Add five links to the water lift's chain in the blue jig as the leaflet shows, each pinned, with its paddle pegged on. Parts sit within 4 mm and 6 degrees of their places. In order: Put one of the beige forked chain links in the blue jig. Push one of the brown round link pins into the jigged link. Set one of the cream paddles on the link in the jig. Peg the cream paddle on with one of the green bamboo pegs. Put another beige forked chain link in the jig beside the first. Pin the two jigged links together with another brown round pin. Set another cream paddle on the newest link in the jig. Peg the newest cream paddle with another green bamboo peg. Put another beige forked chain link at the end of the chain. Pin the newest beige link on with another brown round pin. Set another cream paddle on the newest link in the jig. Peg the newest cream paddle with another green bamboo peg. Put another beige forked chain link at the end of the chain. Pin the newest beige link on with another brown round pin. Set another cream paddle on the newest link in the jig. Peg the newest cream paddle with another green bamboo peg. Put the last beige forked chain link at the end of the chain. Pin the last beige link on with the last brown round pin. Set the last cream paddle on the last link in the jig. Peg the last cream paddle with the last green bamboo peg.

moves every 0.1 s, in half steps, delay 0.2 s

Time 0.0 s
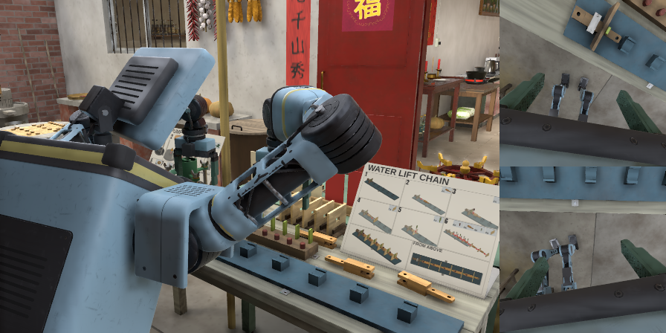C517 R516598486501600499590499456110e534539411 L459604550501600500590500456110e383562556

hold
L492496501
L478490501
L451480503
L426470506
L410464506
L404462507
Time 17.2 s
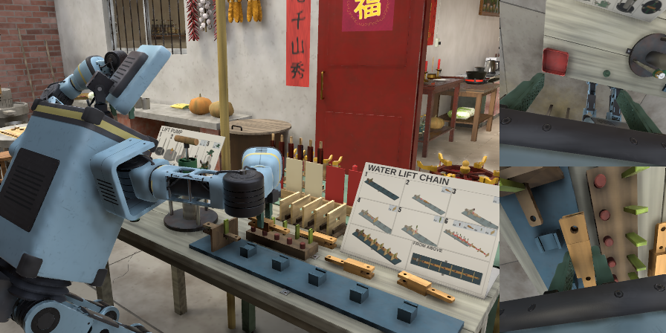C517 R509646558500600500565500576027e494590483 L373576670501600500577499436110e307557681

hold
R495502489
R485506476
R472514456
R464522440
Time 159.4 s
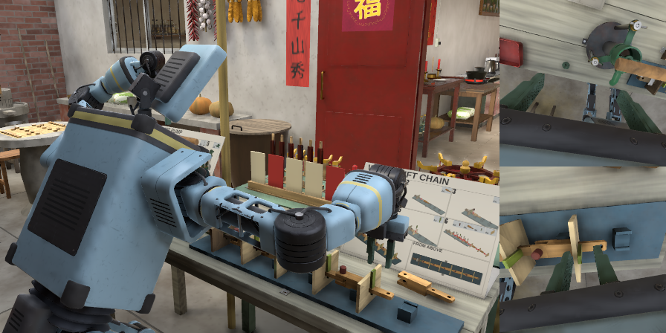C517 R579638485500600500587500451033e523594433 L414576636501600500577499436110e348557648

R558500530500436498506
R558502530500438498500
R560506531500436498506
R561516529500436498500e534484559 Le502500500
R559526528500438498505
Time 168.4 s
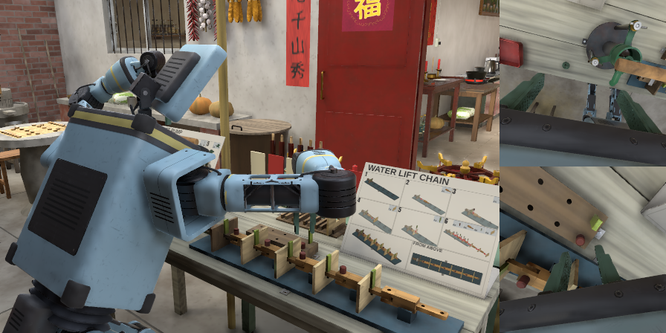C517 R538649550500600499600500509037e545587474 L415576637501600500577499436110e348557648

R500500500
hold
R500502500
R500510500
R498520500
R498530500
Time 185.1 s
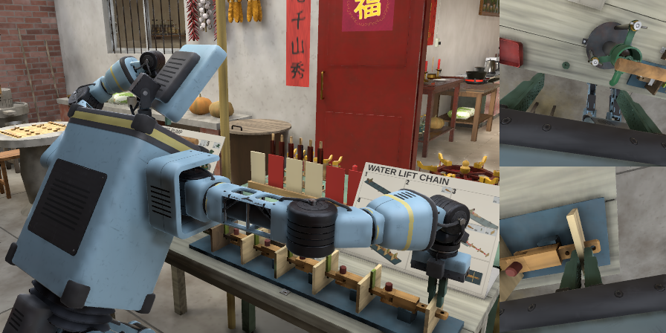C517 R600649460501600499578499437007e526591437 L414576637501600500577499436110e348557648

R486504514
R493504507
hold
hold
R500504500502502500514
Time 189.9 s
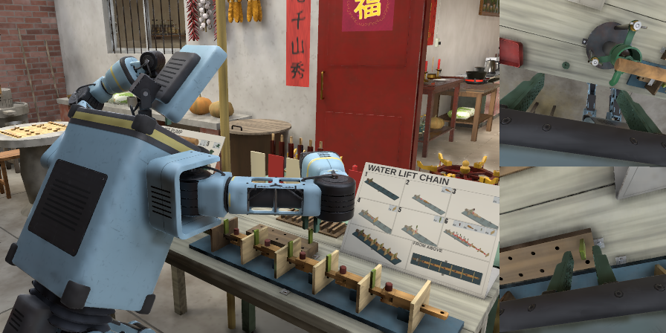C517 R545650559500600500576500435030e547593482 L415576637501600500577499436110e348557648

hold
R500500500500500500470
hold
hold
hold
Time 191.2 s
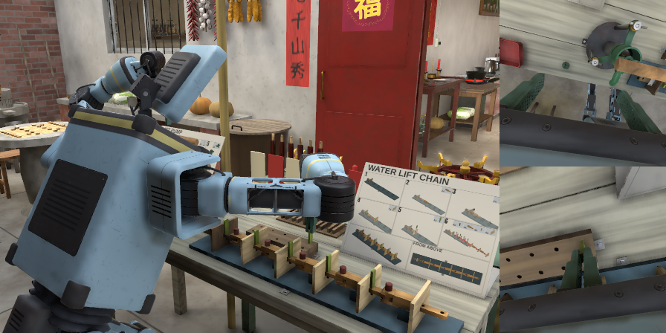C517 R545648559500600500576500435005e547592482 L415576637501600500577499436110e348557648

R507396493e498460498
R516400484e499464494
R540432461
R563468440
R575488428
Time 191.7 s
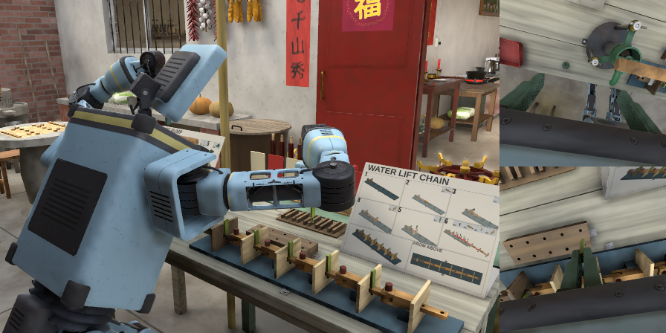C517 R548624556500600500576500435005e546584479 L414576637501600500577499436110e348557648

R577496424
R577500424
R579502424
R579502424
R577500424e488498470 Le502500500
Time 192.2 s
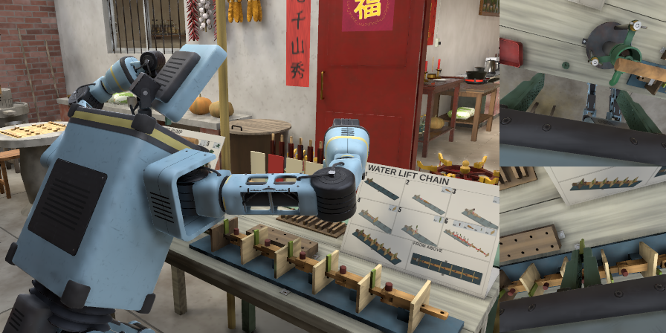C517 R569621536499600500576500435005e543586465 L414576637501600500577499436110e348557648

R575500424
R575500424
R576500422
R574500419
R572500417
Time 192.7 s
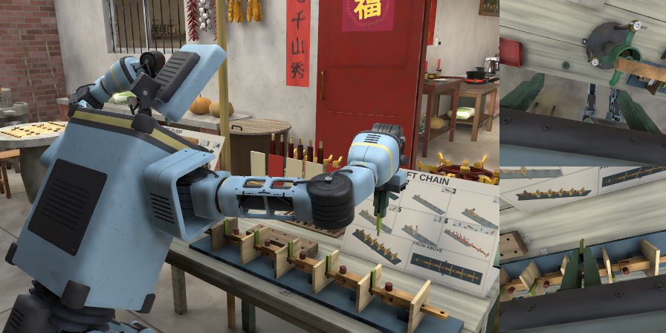C517 R591621514499600500576501435005e541586460 L414576637501600500577499436110e348557648

R568500417500500498500
R561500414
R547500410
R513500405
R479500404
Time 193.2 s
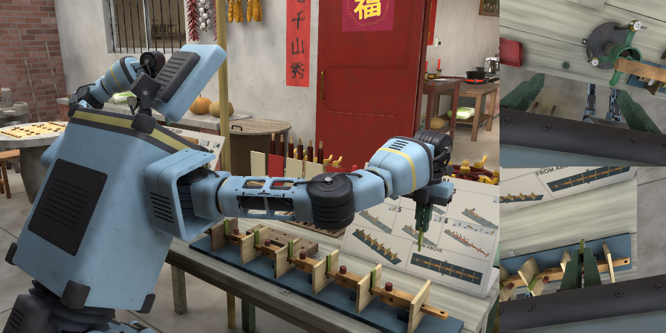C517 R609621490499600501576501435005e541586460 L415576637501600500577499436110e348557648

R455500405
R445506414
R457538433
R472568458e462518454 Le502500500
R487564480e479516475
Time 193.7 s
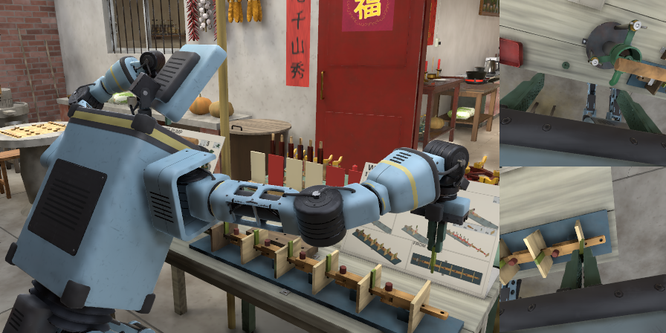C517 R601623465501600500576499434005e529589440 L414576636501600500577499436110e348557648

R497544494
R498524498
hold
hold
hold
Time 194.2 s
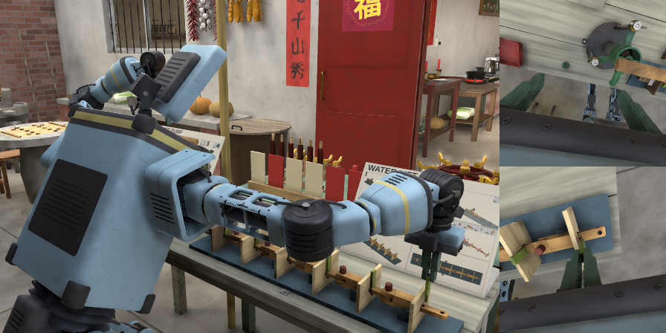C517 R598635461500600500576500435005e526591436 L414576637501600500577499436110e348557648

R497504506500496500500
R495510509500494500500
R497514506500496500500
R500518502
R500522500
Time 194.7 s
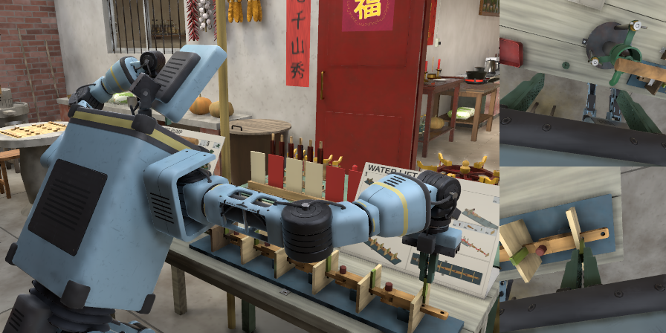C517 R597637462500600500578500437005e526591436 L414576637501600500577499436110e348557648

R500526500
R500524500
R500518500
hold
hold
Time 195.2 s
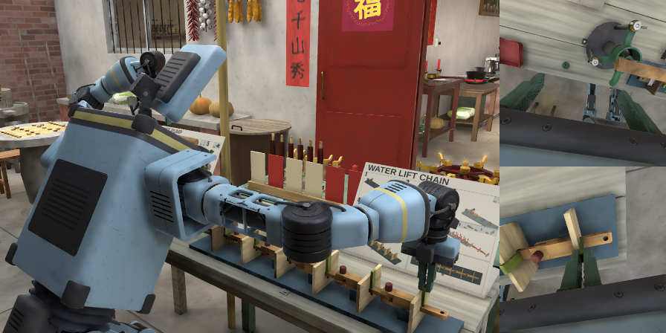C517 R597643462500600500578500437005e525592436 L414576637501600500577499436110e348557648

R500500500
hold
R500500500500500500515
hold
hold
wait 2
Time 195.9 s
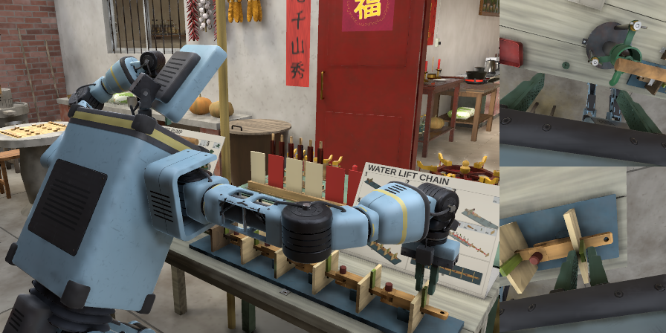C517 R597644462500600500578500437020e525592436 L414576637501600500577499436110e348557648

hold
R500486500
R498466500500500500517
R497438495
R491418491500500500540
R484412482500500500540
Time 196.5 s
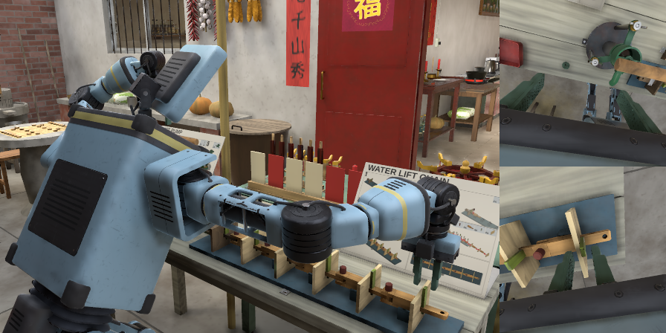C517 R597638462500600500578500437034e525591436 L415576637501600500577499436110e348557648

R477416475500500502540
R481436477500500502540
R488462486500500500530
R495484493
R498496498
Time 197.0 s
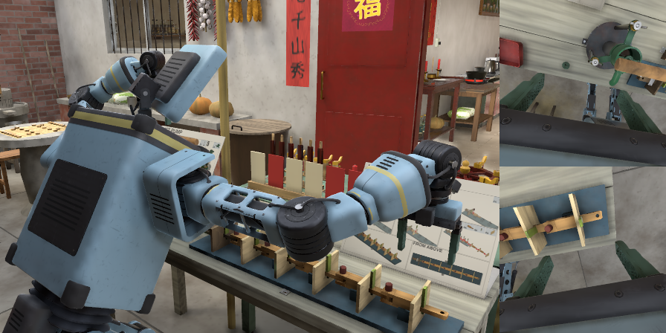C517 R592617457500600501578500437109e524590435 L414576637501600500577499436110e348557648

hold
hold
hold
hold
hold
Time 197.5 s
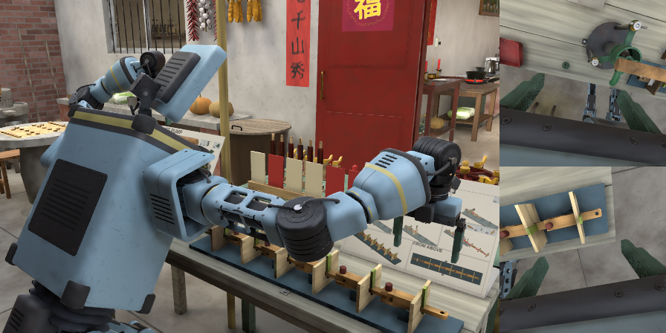C517 R592616457500600500578500437110e524590435 L414576637501600500577499436110e348557648

hold
hold
hold
hold
hold
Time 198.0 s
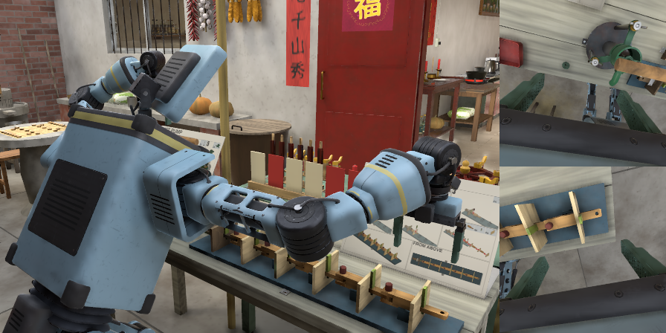C517 R592616457500600500578500437110e524590435 L414576637501600500577499436110e348557648

done
